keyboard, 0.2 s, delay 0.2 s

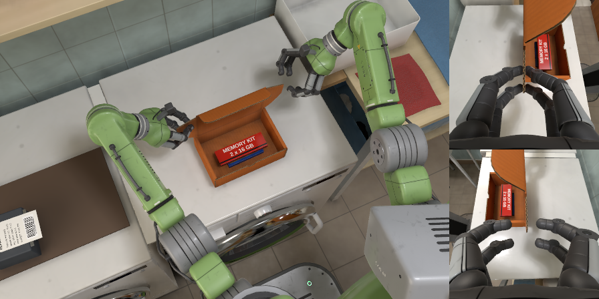R 167 1090 621, -62 74 -24, -41 -4 91, 35, tips 18 -25 130, 18 26 130, -18 26 130, -18 -25 131. L -101 1117 503, 60 74 30, 41 4 -91, 0, tips 18 6 146, 18 -7 146, -18 -7 146, -18 7 146. Base. Camera 1274, 0 93 37, 100 0 0

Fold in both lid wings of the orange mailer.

R> a13 f14 s3 q1 x13 thumb 0 2 0 index 0 -4 0 middle 0 -4 0 ring 0 4 0 L> w1
